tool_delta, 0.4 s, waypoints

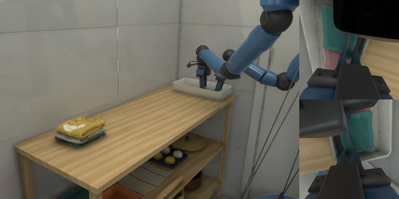R 430 457 1658, -11 94 32, 56 -20 80, 21. L 347 456 1712, 13 98 16, -56 21 -80, 18. Base. Camera 526, 1 31 95, 100 -2 0

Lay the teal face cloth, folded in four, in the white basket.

R509504475494504497500 L498494474506499500493 B500501500
